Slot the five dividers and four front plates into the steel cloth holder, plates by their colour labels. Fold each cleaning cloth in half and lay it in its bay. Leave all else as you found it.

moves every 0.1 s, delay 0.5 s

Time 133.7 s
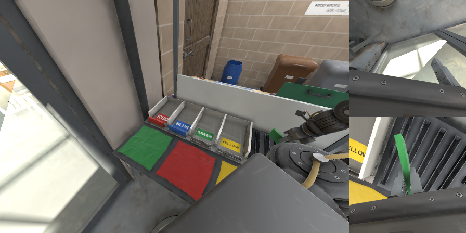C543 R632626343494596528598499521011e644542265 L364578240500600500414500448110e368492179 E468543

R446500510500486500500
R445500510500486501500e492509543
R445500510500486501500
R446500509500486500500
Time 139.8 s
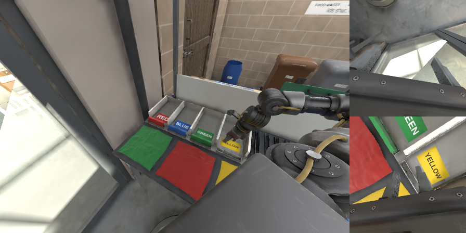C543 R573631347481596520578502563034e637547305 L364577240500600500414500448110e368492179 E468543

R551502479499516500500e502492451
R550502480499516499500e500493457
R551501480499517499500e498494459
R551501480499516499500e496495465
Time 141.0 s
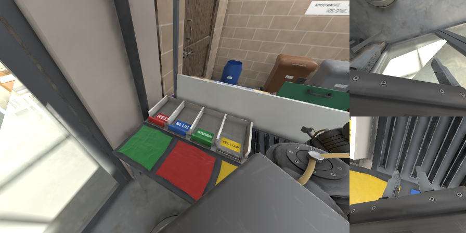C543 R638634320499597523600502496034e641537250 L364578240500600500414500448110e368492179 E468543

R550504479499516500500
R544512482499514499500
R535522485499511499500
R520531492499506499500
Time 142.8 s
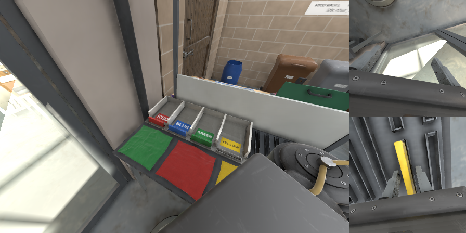C543 R680652302509598518587500451033e642550249 L364578240500600500414500448110e368492179 E468543

hold
R500493500e499499497
R500485500
R499474500
R499464500
R498455500
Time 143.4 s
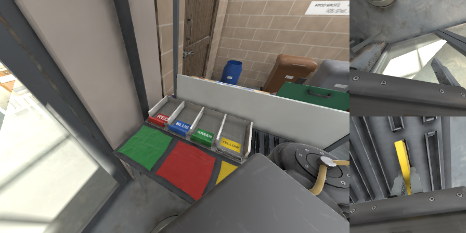C543 R680652302509598518587500451011e642550249 L364578240500600500414500448110e368492179 E468543

R495453501500499500500
R483466506500493500500
R471483511500487500500e496487494
R461495515500483501500e498494496
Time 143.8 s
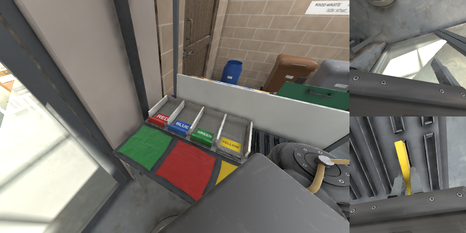C543 R680644302510598518587500451011e641543246 L364577240500600500414500448110e368492179 E468543

R458499516500482501500e499496499
R457501516500481500500e500497502
R457500516500481500500
R457500516500482501500
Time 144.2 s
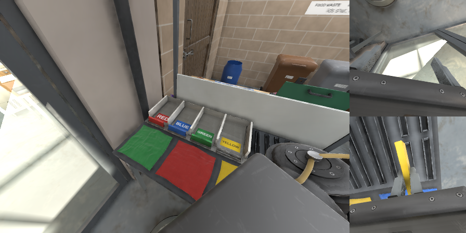C543 R676628304509598518590500457011e639532244 L364577240500600500414500448110e368492179 E468543

R457501516500482501500
R458501516500482500500
R458500515500482500500e503501514
R457500515500482501500e504503516
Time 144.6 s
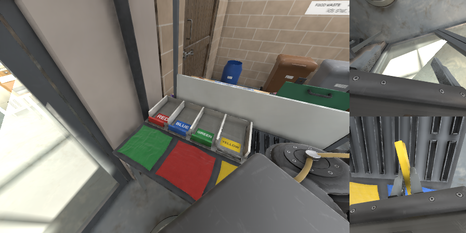C543 R658628311504598520599500483011e639531245 L364578240500600500414500448110e368492179 E468543

R457500515500482501500
R457500515500481500500
R457500516500481500500
R457500515500482501500
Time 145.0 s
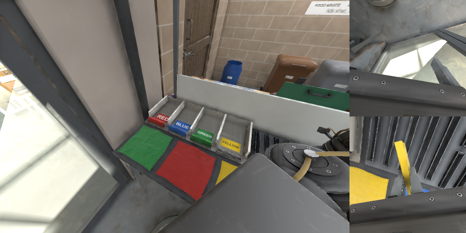C543 R640628317498598520600500510011e640530250 L364578240500600500414500448110e368492179 E468543

R457500515500482501500
R457500515500482500500e502509536
R457501515500482500500
R457501515501482500500
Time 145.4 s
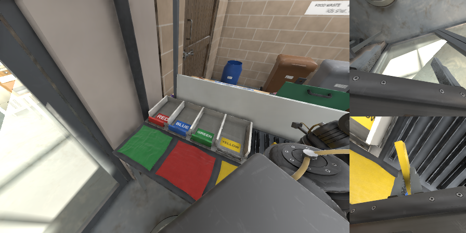C543 R621628324493598518593500537011e641531261 L364578240500600500414500448110e368492179 E468543

R458500514500482501500
R458500515500482501500
R459502514500482500500
R464510512500485500500
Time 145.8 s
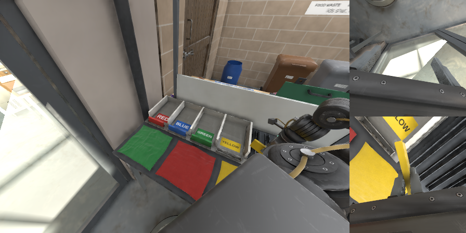C543 R603628331488598516580500560011e642534276 L364577240500600500414500448110e368492179 E468543

R471520510500488500500
R484529506500493500500
R495533502
R501528499
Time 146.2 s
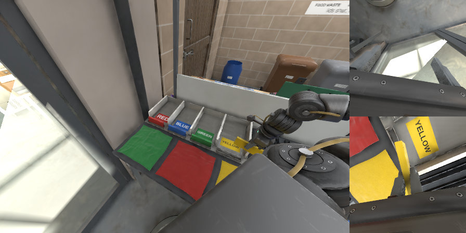C543 R585628337484598512561500579011e640539295 L364577240500600500414500448110e368492179 E468543

R501520499
R500510499
hold
hold
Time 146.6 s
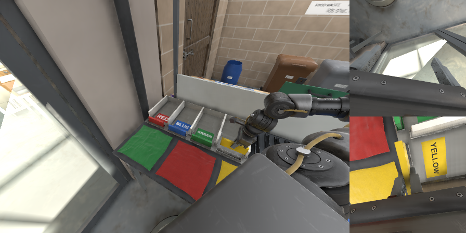C543 R575638340483598509549501587011e636545308 L364577240500600500414500448110e368492179 E468543

hold
R501502500
R501505500
R500507500
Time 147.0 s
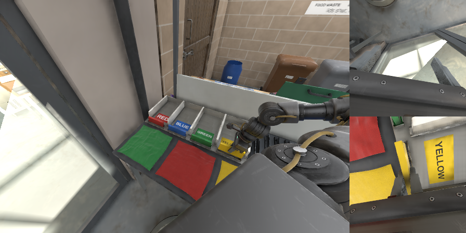C543 R575646340482598510549500587011e635546310 L364577240500600500414500448110e368492179 E468543

R500507500
R500506500
R500506500
R500506500
